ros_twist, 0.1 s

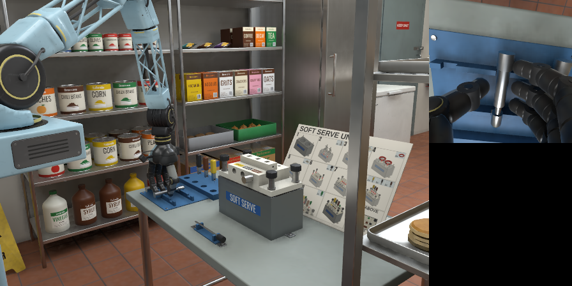R 621 187 34, 0 -1 -100, 12 99 -1, 29, tips 0 -27 176, 30 25 178, 0 25 178, -30 24 178. Base. Camera -203 -892 527, 69 68 -23, 70 -72 -3

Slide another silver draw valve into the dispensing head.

twist: {linear: {x: 0.000, y: 0.000, z: 0.000}, angular: {x: 0.00, y: 0.00, z: 0.00}}
gripper: {position: 0.010}
thumb: {thumb_x: 0.000, thumb_y: 0.033, thumb_z: 0.000}
index: {index_x: 0.000, index_y: 0.027, index_z: 0.001}
middle: {middle_x: 0.000, middle_y: -0.035, middle_z: 0.000}
ring: {ring_x: 0.000, ring_y: -0.030, ring_z: 0.000}
cmd_vel: {linear: {x: 0.000, y: 0.000}, angular: {z: 0.00}}
